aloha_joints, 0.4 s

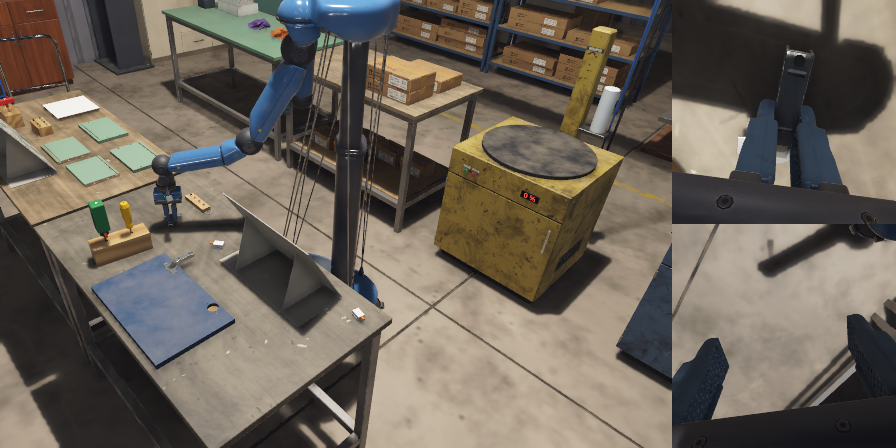R joints 74 4 100 0 -104 -74, 185 -581 116, 0 0 -100, 0 100 0, 94. L joints 8 23 59 0 -81 -87, 558 287 31, 1 0 -100, 98 20 1, 16. Torso joints 845. Base. Camera -23 1864 1166, -2 -81 -59, -100 0 4
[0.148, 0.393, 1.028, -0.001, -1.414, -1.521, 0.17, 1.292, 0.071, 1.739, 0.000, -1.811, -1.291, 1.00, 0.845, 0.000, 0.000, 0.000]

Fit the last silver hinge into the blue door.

[0.170, 0.367, 1.132, -0.001, -1.491, -1.476, 0.00, 1.293, 0.070, 1.740, 0.000, -1.811, -1.292, 1.00, 0.845, 0.000, 0.000, 0.000]
